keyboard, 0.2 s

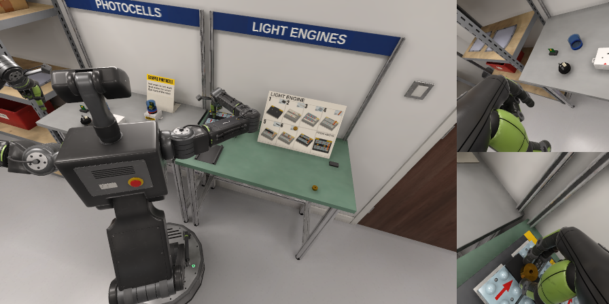R -49 789 1127, 0 100 0, -8 0 100, 19, tips 16 31 124, 24 64 126, 6 66 126, -9 40 59, -21 39 53. L -751 537 791, 0 100 -1, 53 -1 -85, 36, tips 15 -12 124, 15 -82 125, 6 -43 74, -10 -40 66, -22 -39 59. Base. Camera 870, 4 70 71, 100 -5 0

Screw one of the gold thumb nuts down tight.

R> e20 x15 little 0 1 -1
